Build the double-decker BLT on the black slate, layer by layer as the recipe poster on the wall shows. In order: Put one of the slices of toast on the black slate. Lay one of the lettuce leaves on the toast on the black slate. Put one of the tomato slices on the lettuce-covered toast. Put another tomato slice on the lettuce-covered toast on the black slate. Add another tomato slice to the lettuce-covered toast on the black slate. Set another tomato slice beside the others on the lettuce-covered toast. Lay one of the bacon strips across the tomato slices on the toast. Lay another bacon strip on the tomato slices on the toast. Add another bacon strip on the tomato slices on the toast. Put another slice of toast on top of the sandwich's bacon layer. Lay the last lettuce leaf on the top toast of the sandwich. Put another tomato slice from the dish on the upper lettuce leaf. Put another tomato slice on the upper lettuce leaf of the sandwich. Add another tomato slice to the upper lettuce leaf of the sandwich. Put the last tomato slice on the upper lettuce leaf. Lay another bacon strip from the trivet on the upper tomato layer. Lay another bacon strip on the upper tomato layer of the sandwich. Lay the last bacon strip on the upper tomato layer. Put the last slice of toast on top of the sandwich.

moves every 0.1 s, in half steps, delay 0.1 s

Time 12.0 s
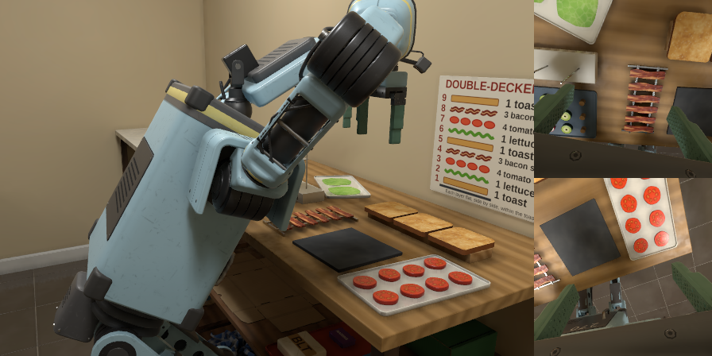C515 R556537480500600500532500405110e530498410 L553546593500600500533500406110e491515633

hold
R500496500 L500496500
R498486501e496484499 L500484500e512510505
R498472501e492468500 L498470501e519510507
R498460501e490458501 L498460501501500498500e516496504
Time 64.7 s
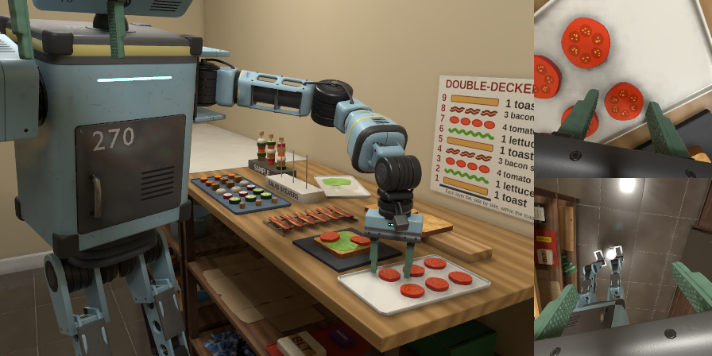C515 R438498406500600500431500428110e362451409 L566609474500600500407500536057e541525542

hold
hold
L500500500500502500483
hold
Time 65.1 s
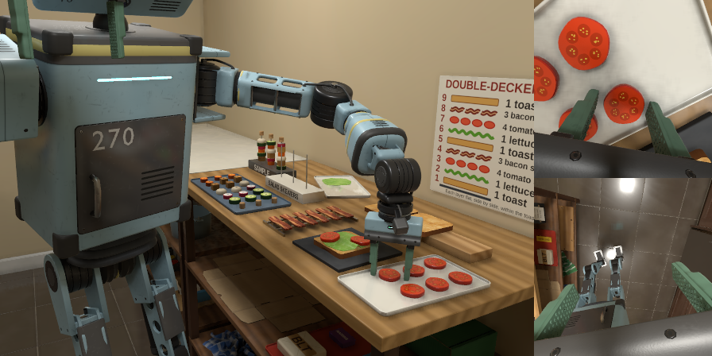C515 R438498406500600500431500427110e362451409 L566610474500600500407500536056e541526541

hold
hold
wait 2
L497478505500498500500
L494456516
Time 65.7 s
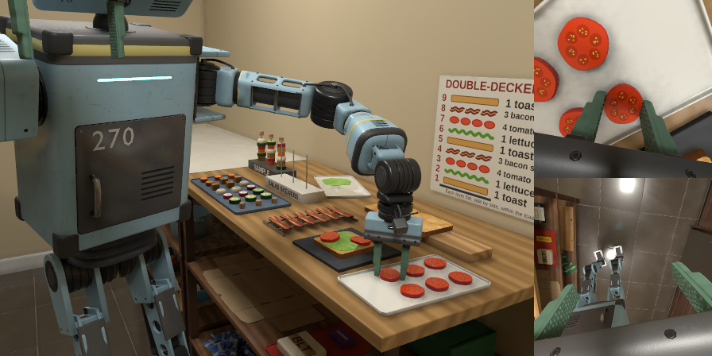C515 R438498406500600500431500428110e362451409 L566610474500600500407500537041e541526541

L487452546499496498500e509462558
L475464576e509464585
L469472593500496500500e503474599
L468482595501494502500e495484600
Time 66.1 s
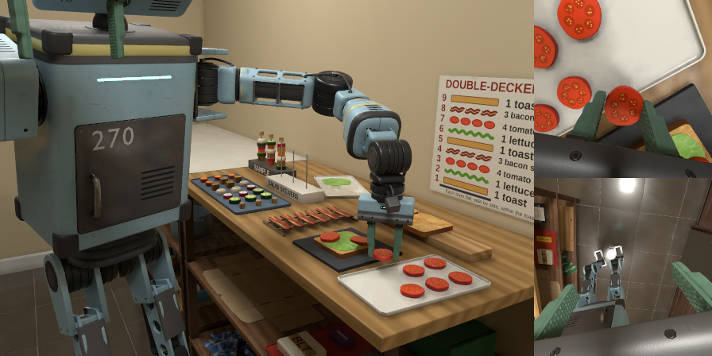C515 R438498406500600500431500427110e362452409 L562600486501600500406501534041e543518559

L470482595e488486598
L468488595501496502500
L468494593502494501500
L472496588
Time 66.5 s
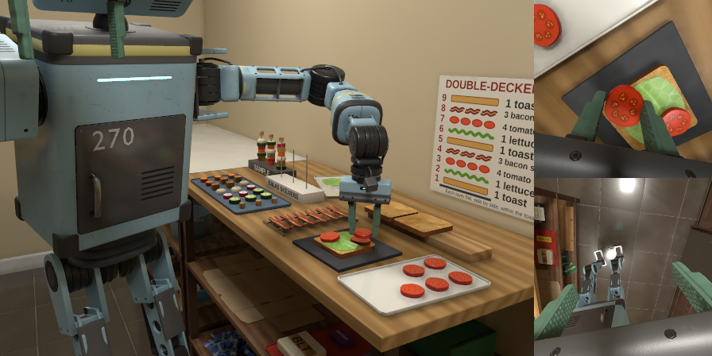C515 R438498406500600500431500428110e362452409 L555597507500600500405500530041e539516581

L478504571500496500500
L484512551500496500500
L491510526
hold
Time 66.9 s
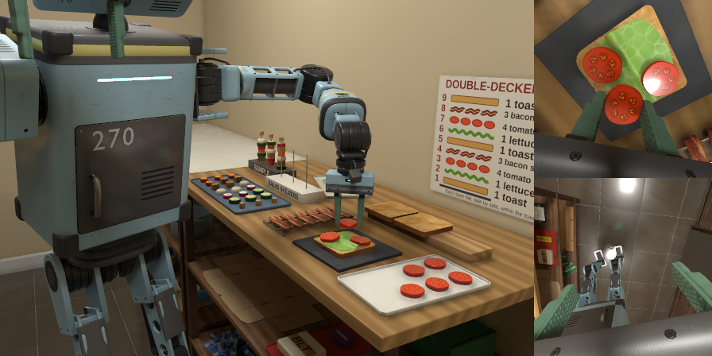C515 R438498406500600500431500428110e362451409 L551598521501600500404501528041e534517592

hold
hold
L502510499
L502520499501500502500
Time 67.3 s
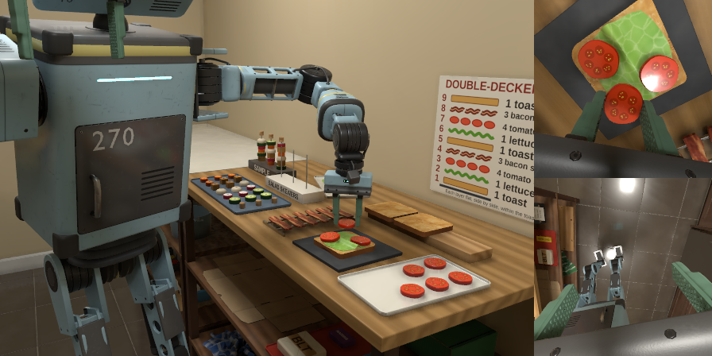C515 R438498406500600500431500428110e362451409 L551599521501600500404501528041e534517592

L502524499
L501522498
L500516500
L500510500500500500512
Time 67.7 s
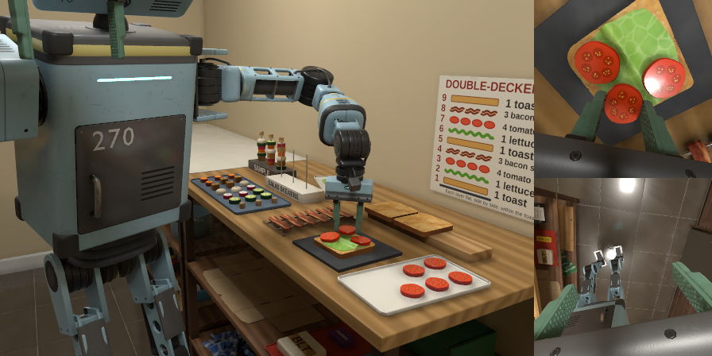C515 R438498406500600500431500427110e362451409 L551603521500600501404499528041e535518590

hold
hold
hold
hold
hold
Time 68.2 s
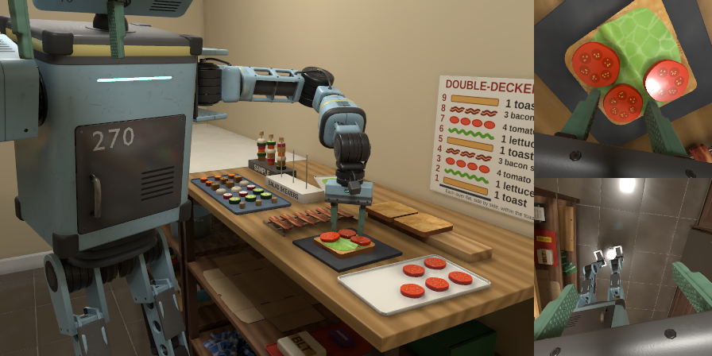C515 R438498406500600500431500427110e362451409 L551604521500600501404499528053e535519590

L502474493
L507452481500500500504e503482495
L517458447498502499500e517482459
L528478414500504500500
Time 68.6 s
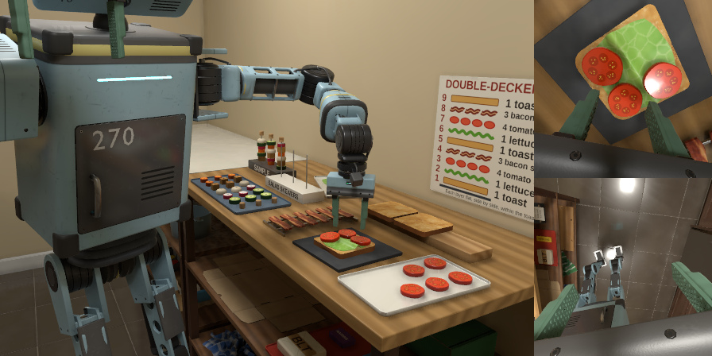C515 R438497406500600500431500427110e362451409 L552598518500600500404500528057e535517590

L534492398500504500500
L537496393500504500500
L535500395500504500500
L536502397500504500500e511504390
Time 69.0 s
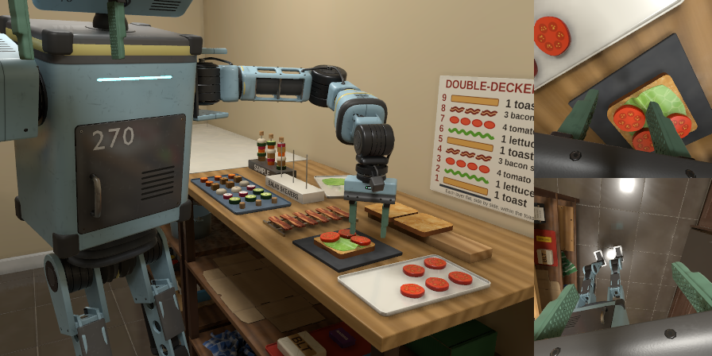C515 R438498406500600500431500428110e362451409 L560596492500600500405500531057e542517564

L535504395499504498500
L535504395499504498500
L534510398
L536516404499504498500
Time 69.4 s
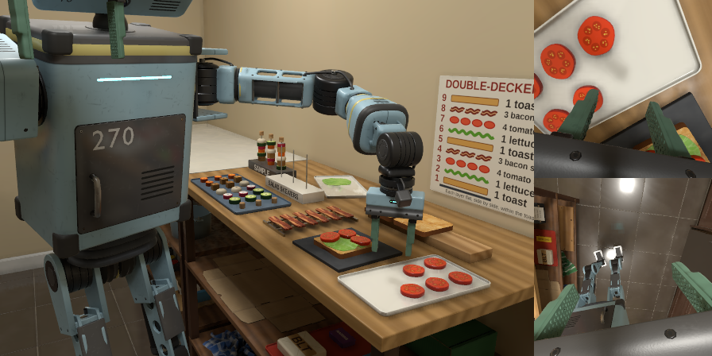C515 R438498406500600500431500428110e362451409 L567597472500600500406500534057e542519545

L529520422
L519524446499502498500
L511518474
hold
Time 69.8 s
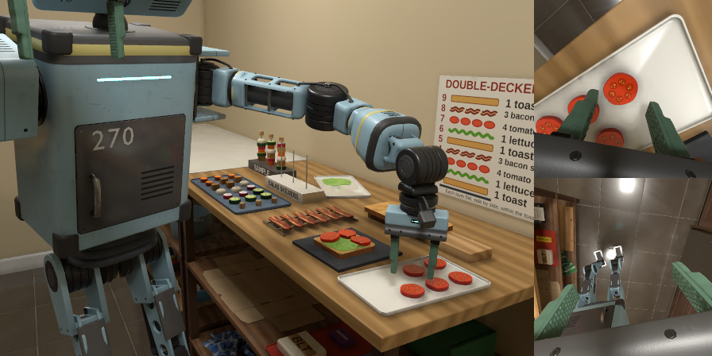C515 R438498405500600500431500428110e362451409 L572601456500600500407500536057e535526521

L502500501
hold
L502502499500502500500
L502514499
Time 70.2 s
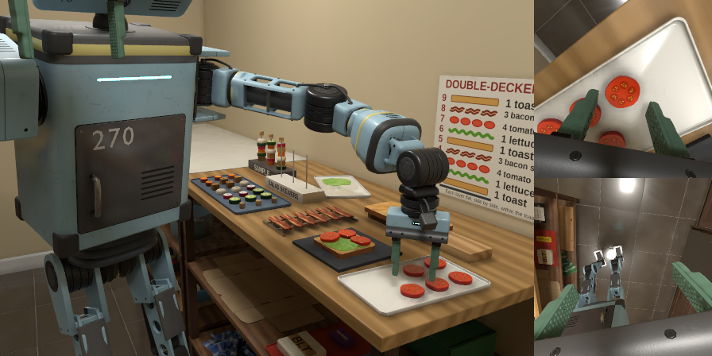C515 R438498406500600500431500427110e362451409 L572601457500600500407500536057e535526522

L502528499
L502534501
L502532501498500501500
L500524500
